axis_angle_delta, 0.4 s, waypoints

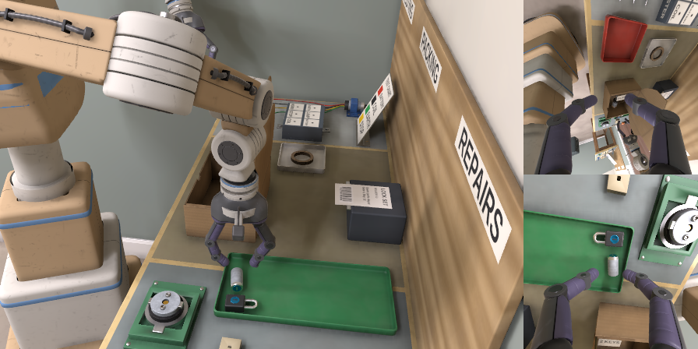R 359 -346 873, -1 0 -100, -96 29 2, 35, tips 0 -26 146, 0 26 147. L 380 191 1010, 14 -51 -85, 92 -24 30, 40, tips 0 29 146, 0 -28 146. Base. Camera 227 -957 1463, 22 80 -55, 96 -26 1

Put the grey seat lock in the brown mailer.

right position: 0.2 0.5 -3.9; rotation: -0.05 -0.23 0.97 4.1; gripper: 3.6; thumb: 0.0 -0.1 0.0; index: 0.0 0.0 0.0
left position: -0.1 0.0 0.1; rotation: -0.07 -0.98 -0.20 0.1; gripper: 4.0; thumb: 0.0 0.0 0.0; index: 0.0 0.0 0.0
base: 0.0 0.0 0.0
